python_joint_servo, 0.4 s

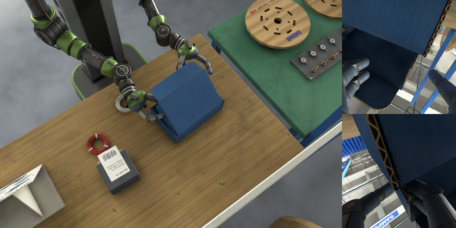R joints -23 -6 91 -93 -36 18, 623 -57 124, 90 43 11, -45 88 19, 0, tips 0 -15 143, 12 -1 143, -12 5 143. L joints -14 -18 101 -96 -35 21, 563 151 120, 94 -32 11, 34 92 -19, 96, tips 0 57 146, 12 -56 147, -12 -56 147. Torso joints 615. Base. Camera 1042 -330 1217, -33 24 -91, 59 81 0
right.servo_j([-0.395, -0.104, 1.588, -1.631, -0.630, 0.319])
right.gripper.move(0.000)
right.move_thumb(0.000, -0.015, 0.143)
right.move_index(0.012, -0.001, 0.143)
right.move_middle(-0.012, 0.005, 0.143)
left.servo_j([-0.248, -0.313, 1.764, -1.678, -0.602, 0.369])
left.gripper.move(0.096)
left.move_thumb(0.000, 0.057, 0.146)
left.move_index(0.012, -0.056, 0.147)
left.move_middle(-0.012, -0.056, 0.147)
torso.move(0.615)
base.move(0.000, 0.000, 0.000)

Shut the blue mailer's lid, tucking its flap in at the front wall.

right.servo_j([-0.394, -0.101, 1.583, -1.631, -0.625, 0.315])
right.move_thumb(0.000, -0.002, 0.138)
right.move_index(0.012, -0.013, 0.137)
right.move_middle(-0.012, -0.001, 0.140)
left.servo_j([-0.260, -0.358, 1.983, -1.197, -0.852, -0.223])
left.move_thumb(0.000, 0.057, 0.145)
left.move_index(0.012, -0.055, 0.147)
left.move_middle(-0.012, -0.056, 0.146)
